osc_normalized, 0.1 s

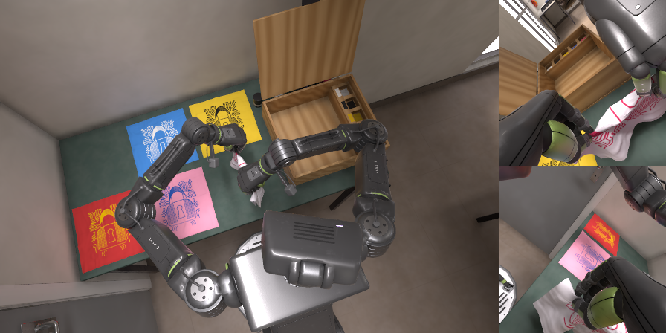R 305 19 177, 1 0 -100, -5 100 0, 0, tips 18 40 122, 23 53 125, 5 45 124, -13 47 122, -27 49 109. L 457 22 177, 0 0 -100, -1 100 0, 0, tips 15 -40 122, 22 -49 125, 3 -44 124, -12 -47 122, -28 -49 110. Base. Camera 43 82 1194, 32 -8 -95, -32 -95 -3

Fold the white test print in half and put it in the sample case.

[-0.002, 0.001, 0.062, 0.000, 0.000, 0.000, 1.00, 0.000, 0.000, 0.000, 0.000, 0.000, 0.000, 0.000, 0.000, 0.000, 0.000, 0.000, 0.000, 0.000, 0.000, 0.000, 0.000, -0.002, 0.064, 0.000, 0.000, 0.000, 1.00, 0.000, 0.000, 0.000, 0.000, 0.000, 0.000, 0.000, 0.000, 0.000, 0.000, 0.000, 0.000, 0.000, 0.000, 0.000, 0.000, 0.000, 0.000]
